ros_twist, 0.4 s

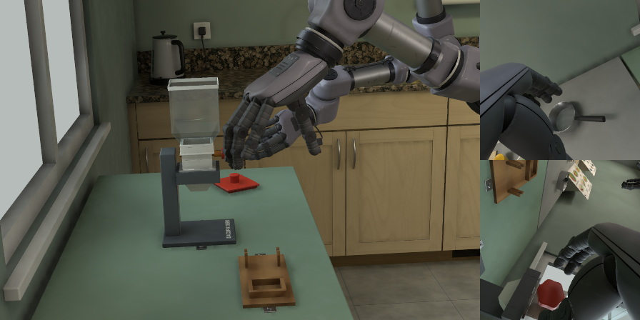R 416 -251 202, 91 -24 -34, 27 96 3, 56, tips 15 12 124, 24 82 125, 5 83 125, -11 40 66, -27 38 59. L 592 425 389, 0 0 -100, -100 0 0, 96, tips 15 12 123, 26 -105 124, 5 -106 125, -16 -106 122, -40 -102 103. Base. Camera 903 1350 660, -26 -92 -28, -96 28 -4

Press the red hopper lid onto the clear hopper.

right_twist: {linear: {x: -0.042, y: -0.086, z: -0.043}, angular: {x: 0.42, y: 0.51, z: -0.23}}
right_gripper: {position: 0.052}
right_thumb: {thumb_x: -0.003, thumb_y: 0.001, thumb_z: 0.000}
right_index: {index_x: 0.000, index_y: 0.000, index_z: 0.000}
right_middle: {middle_x: 0.000, middle_y: 0.000, middle_z: 0.000}
right_ring: {ring_x: 0.000, ring_y: 0.000, ring_z: 0.000}
right_little: {little_x: 0.000, little_y: 0.000, little_z: 0.000}
left_twist: {linear: {x: 0.000, y: 0.000, z: 0.000}, angular: {x: 0.00, y: 0.00, z: 0.00}}
left_gripper: {position: 0.096}
left_thumb: {thumb_x: 0.000, thumb_y: 0.000, thumb_z: 0.000}
left_index: {index_x: 0.000, index_y: 0.000, index_z: 0.000}
left_middle: {middle_x: 0.000, middle_y: 0.000, middle_z: 0.000}
left_ring: {ring_x: 0.000, ring_y: 0.000, ring_z: 0.000}
left_little: {little_x: 0.000, little_y: 0.000, little_z: 0.000}
cmd_vel: {linear: {x: 0.000, y: 0.000}, angular: {z: 0.000}}
